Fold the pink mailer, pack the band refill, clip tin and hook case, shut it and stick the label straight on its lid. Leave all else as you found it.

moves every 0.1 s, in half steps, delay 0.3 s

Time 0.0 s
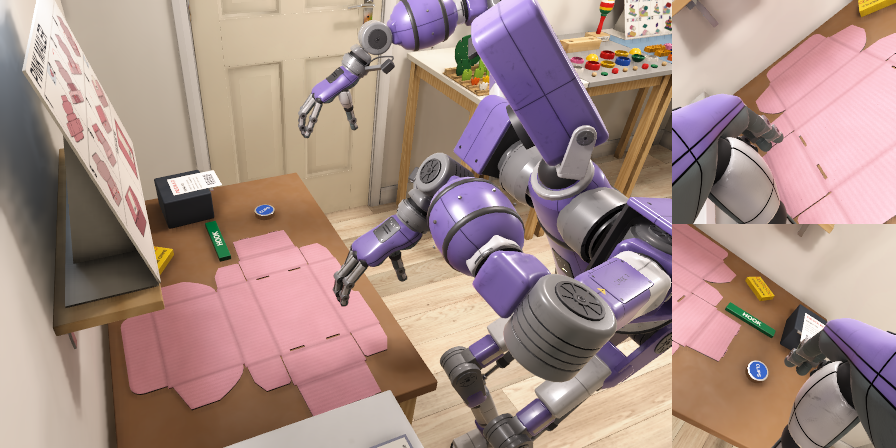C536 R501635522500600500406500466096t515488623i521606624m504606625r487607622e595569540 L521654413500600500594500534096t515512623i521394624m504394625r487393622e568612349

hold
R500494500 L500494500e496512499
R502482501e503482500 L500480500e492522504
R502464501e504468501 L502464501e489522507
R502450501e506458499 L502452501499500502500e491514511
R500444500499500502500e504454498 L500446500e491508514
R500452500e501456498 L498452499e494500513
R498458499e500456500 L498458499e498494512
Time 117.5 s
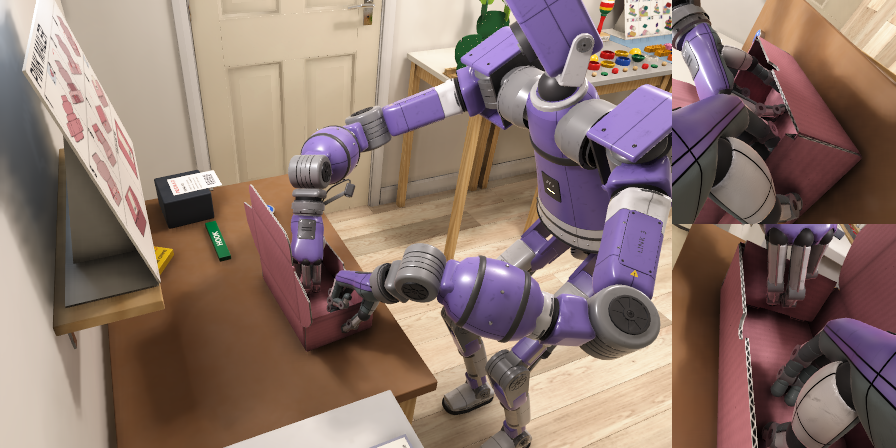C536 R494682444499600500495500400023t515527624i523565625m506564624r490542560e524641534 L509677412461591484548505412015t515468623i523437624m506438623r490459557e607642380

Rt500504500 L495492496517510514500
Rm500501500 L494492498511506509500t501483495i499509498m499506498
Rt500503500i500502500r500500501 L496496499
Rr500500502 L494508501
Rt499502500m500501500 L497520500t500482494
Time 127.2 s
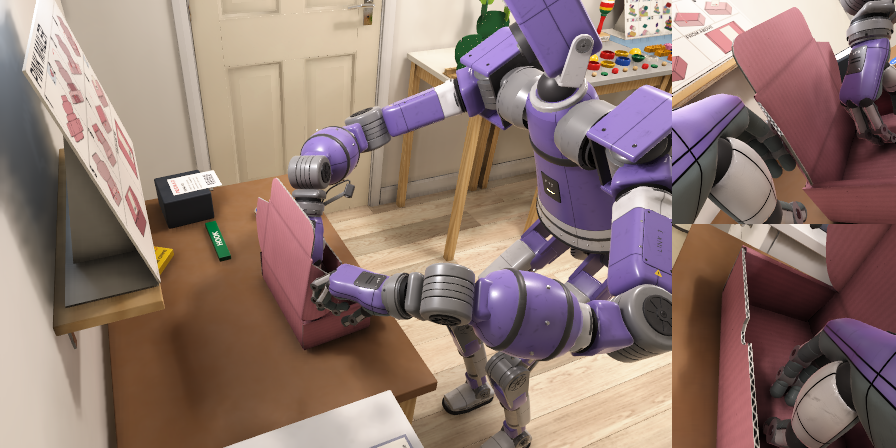C536 R494682444500600500495500400019t516530623i524563624m506565624r490541564e524641534 L506655399463591520580541457030t515476624i523433625m506430625r490460566e613637375

L486502543i500499500m501498500
L520502542i499501500m501497501
L541502544
L543502548m500497501
L526502532m500499500
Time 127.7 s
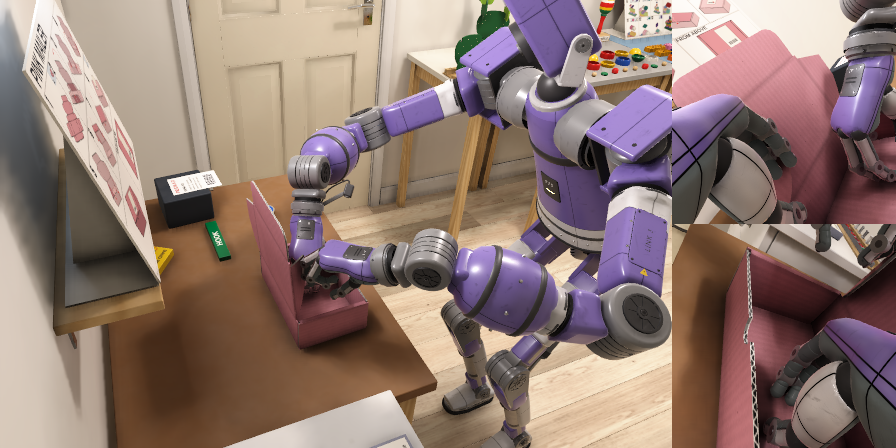C536 R494682444499600499495499400019t516530623i523564624m506565625r490541564e524641534 L501655413461591517583542464031t515476624i525429626m506432625r490460566e609639378

Lm499501500
hold
hold
hold
hold
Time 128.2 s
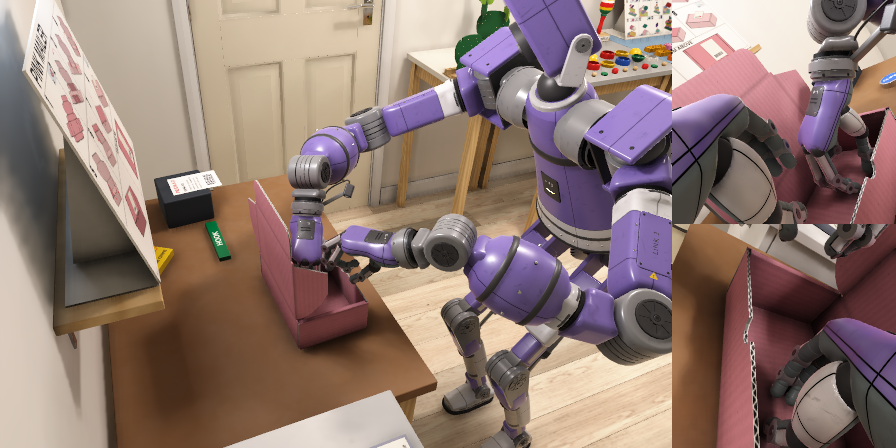C536 R494682444499600499495499400019t516530623i523564624m506565625r490541564e524641534 L509655422461591517583542464032t515476624i524430626m507429626r490460566e614641377

R501506506t499497502
R499482507501502498500t499495502i500504501m500503501r500500501 L497502500500500497500t500503500i500497500m500497500
R495442509501504498500t499494501i500505500m500504500 L493502502496502492500
R490408515499506502500t500496500i500503500r500500502 L489504507493508486500
R482406534490504502500i500502500m500502500 L484510510488512480500
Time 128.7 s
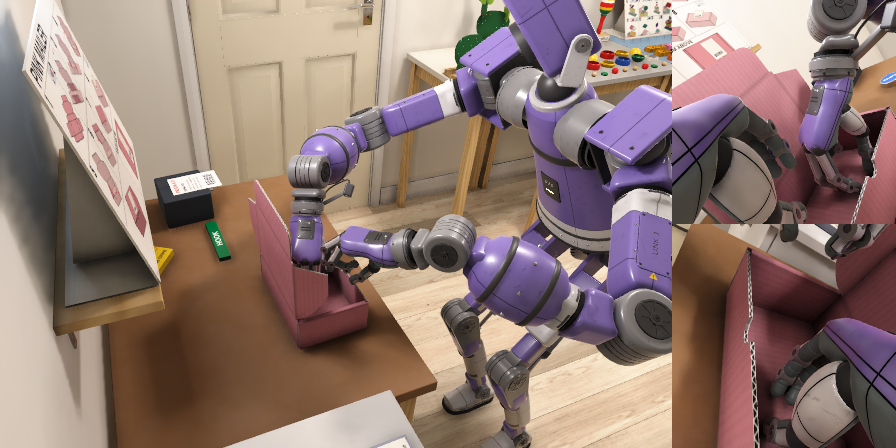C536 R494682444500600500495500400022t516529624i524566625m506566625r490541564e524641535 L509655422461591517583542464031t515476624i524430626m506430626r490460566e614641377

R474422557480502502500 L477514515485516474500
R462444575476500501500 L475514518483518470500
R451462584477498499500e513492575 L475516518481520469500
R443476585482496500500 L476520514483518470500
R437486583484496500500 L476528514484516472500
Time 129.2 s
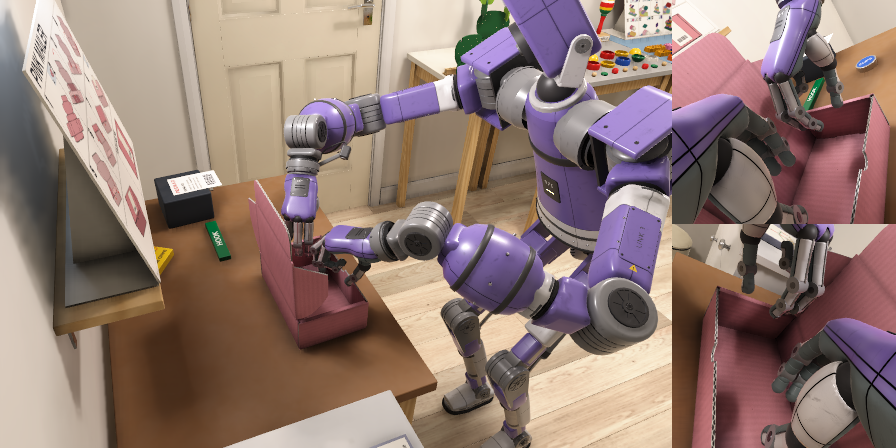C536 R489662453498600491492491401030t515524624i524569625m506570625r490540566e522635542 L505658424478597511585524452037t515479624i524427626m506427626r490460566e604637379

R448494566490496500500 L487560510491508482500
R462494546493498499500 L496588505495500493500e497526513
R482496522 L501598498498496499500e513536506
R491498508499500502500 L501582498499496502500
R479500506494498501500 L502560501
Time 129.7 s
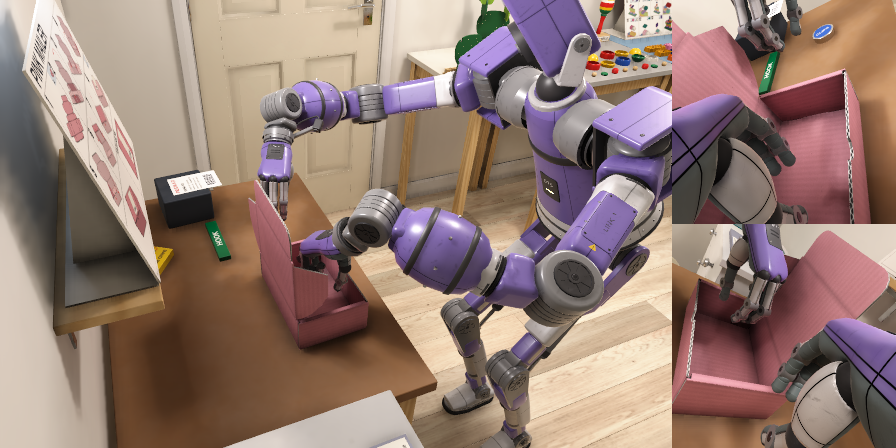C536 R476657472499597477495477403031t515524624i524569625m506570625r490541566e525634556 L501668427501600501581500441037t515479624i524427626m506427626r490460566e588632387

R457500511489496501500 L500542500500498500500
R435498506482498500500 L500526500
R420498494479504501500
R431500474480508502500 Lt501498500m501498500
R456498459486508501500 Lt501498501
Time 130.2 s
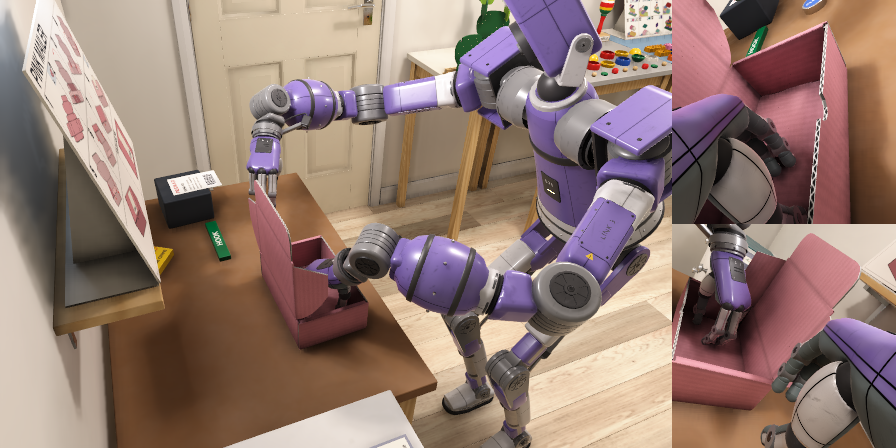C536 R469656475499596470497470405031t515524624i524569625m506570625r490541566e524634555 L501682427500600500582500443036t514480624i524429625m506429625r490460566e590639389

R493500461492506501500 Lt501497501i500497501m501497501
R526500472
R550502489500506500500e520524555 L503526497500500500500i500497501m500498501
R564502498500508500500e524522572 Lt501497500i500496501
R566504492500512500500
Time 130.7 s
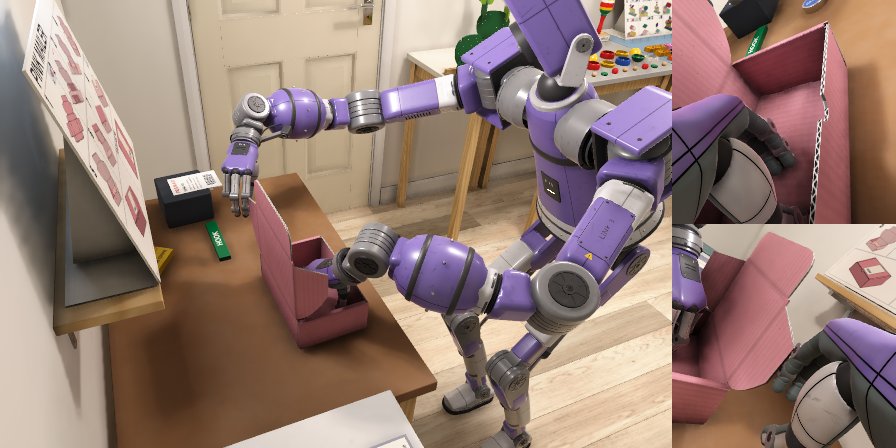C536 R459655468497591458492458410030t515524624i523569625m506570625r490541566e522634544 L501682427501600500582500443037t515480625i524429625m507428625r490460566e589639389

R566504474500514500500 Li500496500
R555500455500514500500i501503501 Lt501496500
R545500442498514499500
R525500438498512499500i502504501 L503526500m499499500
R514502439500508500500 L503526500
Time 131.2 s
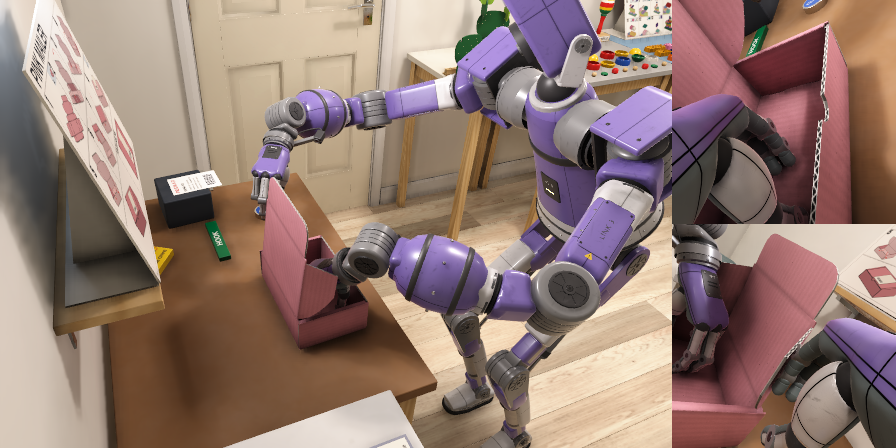C536 R474655465492591459484458411029t515524624i523567625m506570625r490541566e527639558 L501682427500600500582500443038t515480625i524427625m507427625r490460566e589639389

R526502459i500500499m501502500 Lt501495499i500499500
R545502486
R560502503i499499500m501503501 Lm500500501
R562500507 Li500501500m500501500
R538494510501506498500m500501500 Lt501491499i500503500m500503500r500500498
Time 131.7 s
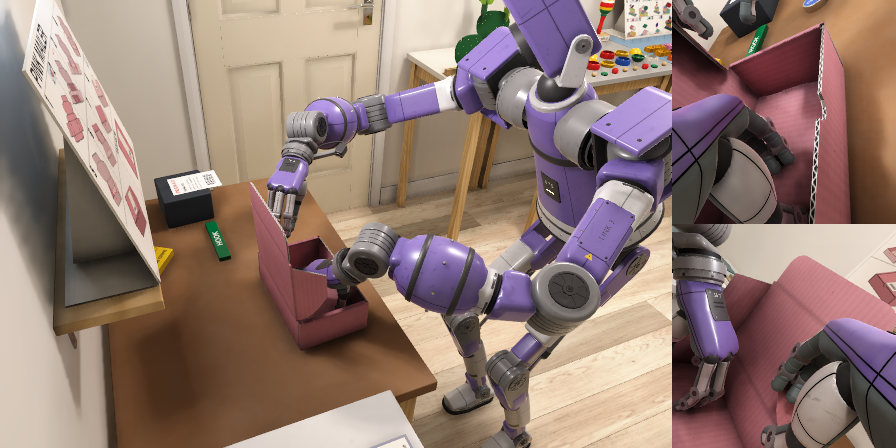C536 R482655452489591459477458412030t515524624i524571625m506568625r490541566e527640555 L501682427500600500582500443039t515480624i523426625m506426625r490460566e589639389

R510484513501514498500t500501500m499499500 Lt501488499i500504500m500504499r500500497
R491466511503526497500i500499500 Lt501488498
R483448504504534498500 Lr500500497
R482434488504536498500m500499500 Lt501491499i500505500m500501500r500500497
R480426471501538498500e469472443 Lt501498500i500503500
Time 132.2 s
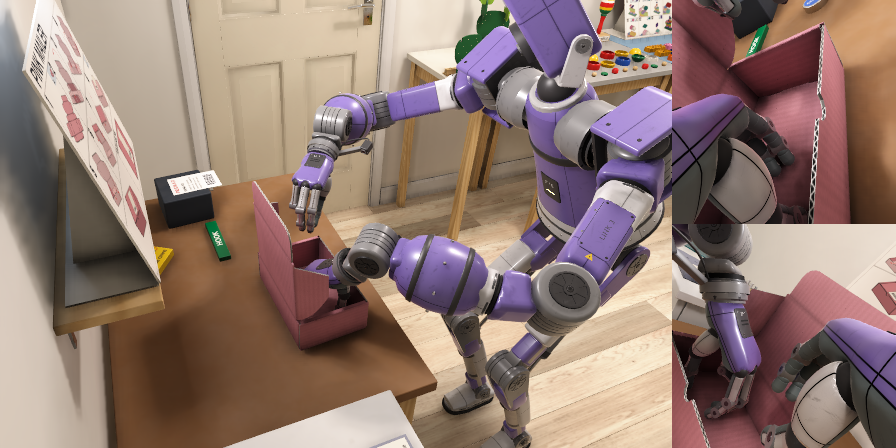C536 R493653455486591461471458414031t515524624i524570626m506570626r490541566e530641562 L501682427500600500582500443037t515480624i523426625m506430625r490460564e589639389

R481424461501538498500 Lt500502500m500499500r500500497
R479422459501538498500 Lt500503501r500499498
R479424459504538498500 Lt500504501i500501500m501498501r500499499
R481428461503536500500 Lt500504501r500499501
R484440466503530500500 Lt500505501r500500502
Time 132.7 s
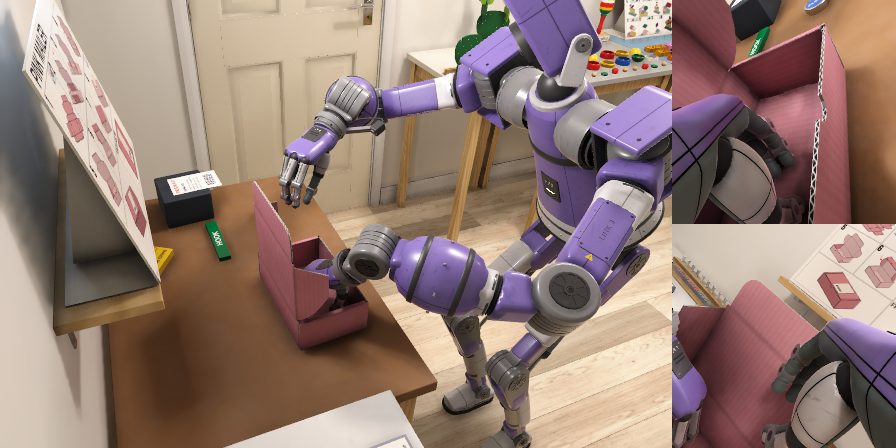C536 R488635450476592469444461427029t515525624i524569626m506569626r490541566e524635552 L501682427499600501582501443027t515472623i523428625m506430624r490459560e590640389

R488456477501522498500 Li501500500r500501503
R492478488500512500500
Lr500500502
Lt500506502m500499501r500500502
Li500500501
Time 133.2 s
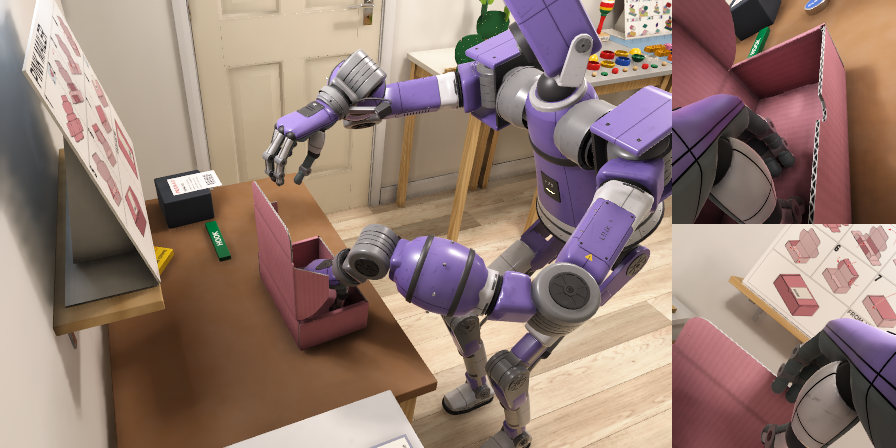C536 R484619443470593477426463444029t515525624i524569626m506569626r490541566e518625532 L501682427499600501582501443028t515472623i523428625m507430625r490459562e590640389

hold
hold
Lt500506501
R496504499 Lm500498500
hold
Lr500500501
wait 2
R489502491500504500500
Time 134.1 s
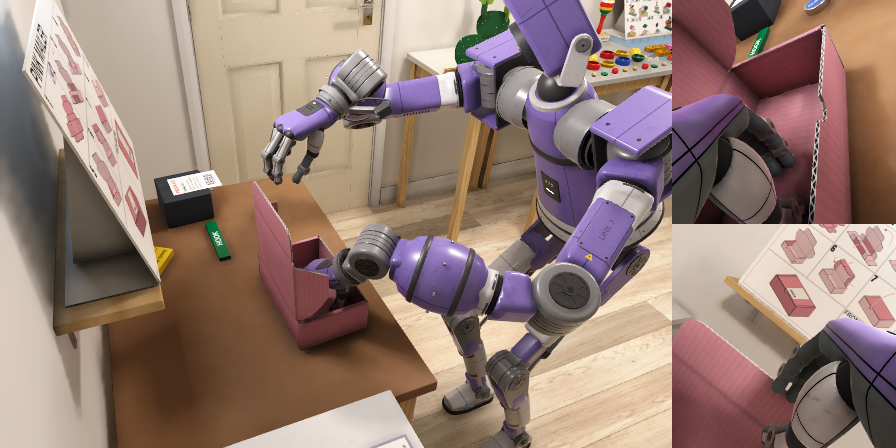C536 R483619443470593477426462444029t515525624i524569626m506569626r490541566e518625531 L501682428499600501582502443028t515472623i523429625m506428625r490459564e590640389

R478502482501512498500
R463502467501520498500
R453504459500526500500
R461520465500522500500
R475532480500514500500
R488536493
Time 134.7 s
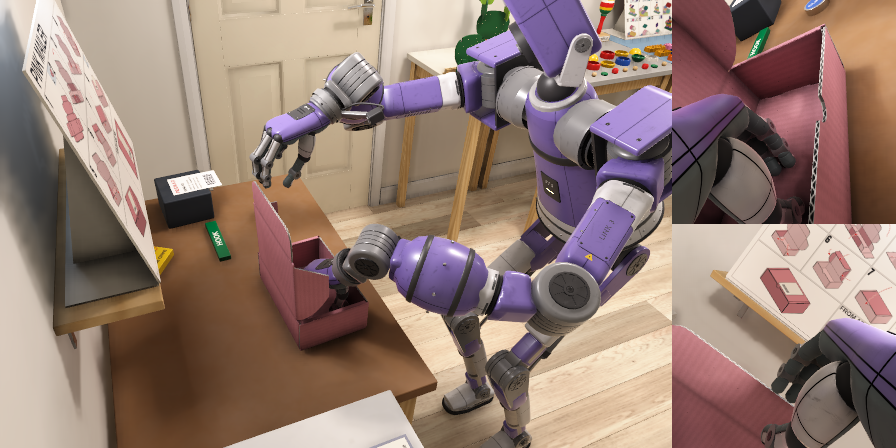C536 R478619439468593481421463452029t515525624i524569626m506569626r490541566e518623526 L501682428499600501582502443029t515472623i523429625m506428625r490459565e590640389

R495528496
R498516499e499504507
R498508499
hold
Rt500503500i500496500m500497500
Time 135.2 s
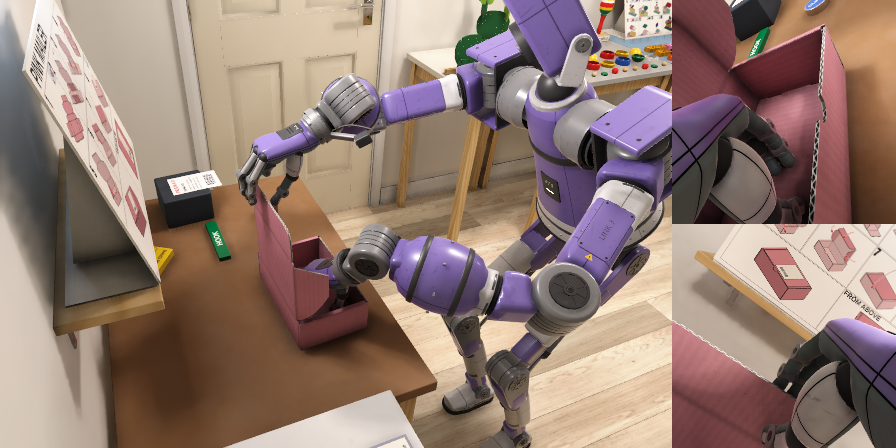C536 R474626435467593484417463459029t515525624i524569626m506569626r490541566e519625520 L501682428499600501582502443029t515472623i523429625m506428625r490459565e590640389

Rt500505500i500494500m500494500
Ri500494500
Rt500505500i500494500m500494500
Rt500504500i500494500m500494500
Rt500504500i500494500m500494500
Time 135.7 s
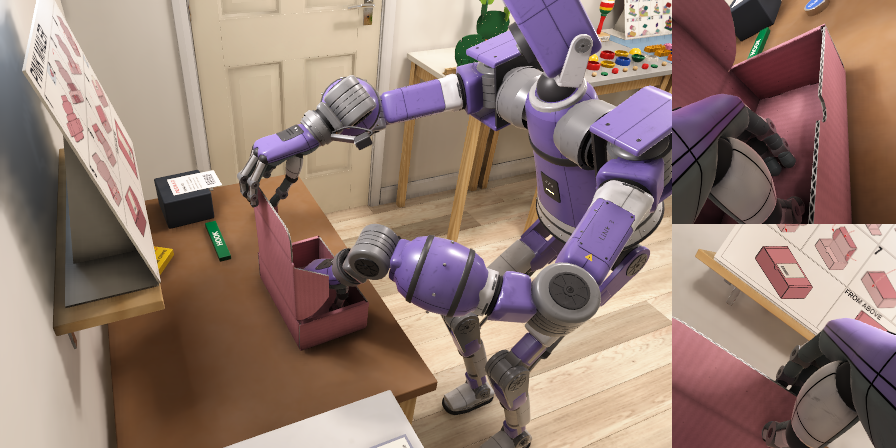C536 R474626435467593484417463459022t515528624i524565626m506565626r490541566e519625520 L501682428499600501582502443029t515472623i523429625m506428625r490459565e590640389

Rt500504500i500494500m500494500
Rt499504500i500494500m500494500
Rt499505500i500493500m500494500
Rt500505500m500495499
R498502499499500502500t500502500i500497499m500499499
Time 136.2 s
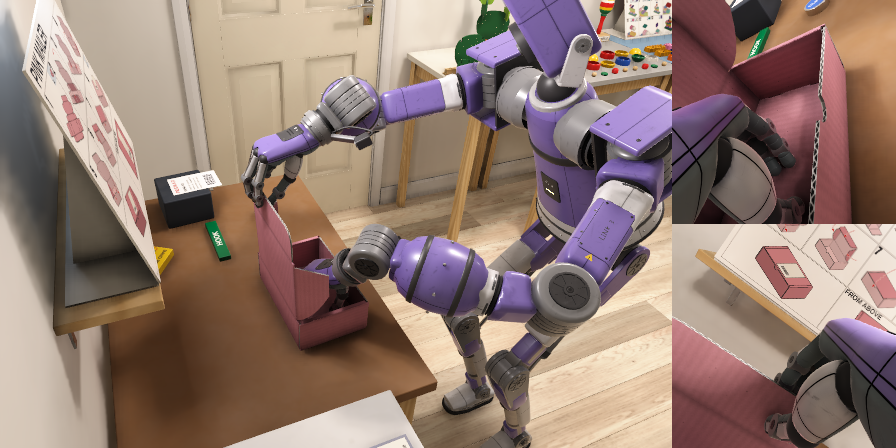C536 R474626435467593484417463459007t516534624i524556626m506556626r490541566e519625520 L501682428499600501582502443029t515472623i523429625m506428625r490459565e590640389

R502504501496500507500t502514495i498492497m500495497r500500498
R505506504493500515500t504527488i496486494m499489494r500500497
R511508506488500524500t505537481i495483492m499485491
R515508510485500531500i496485492m499488492r500500497
R517512511482500537500i496487493r500500497
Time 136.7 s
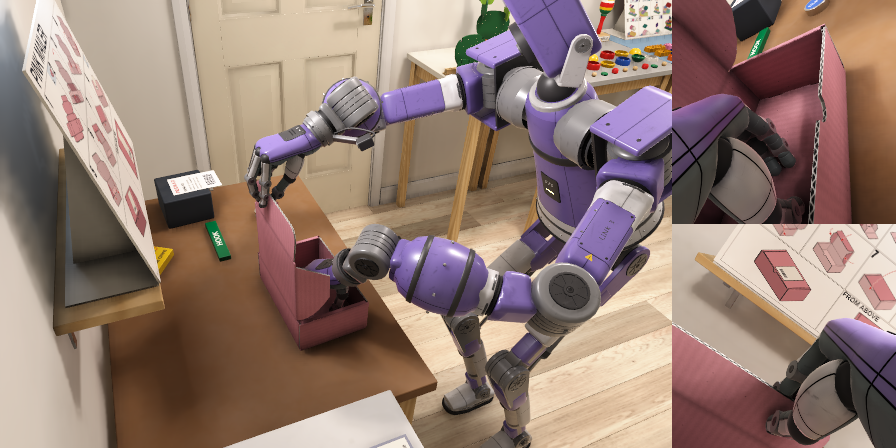C536 R474626435464591482418459459000t514535625i524551626m506550624r490541565e519626521 L501682428499600501582502443029t515472623i523429625m506428625r490459565e590640389

R517514511482500537500t506535483
R517518514481500536500i500484492m500485491r500500497e515544541
R517524514481500536500e519546536
R515530513482502537500t506531484r500501497e523550535
R515540510482502537500
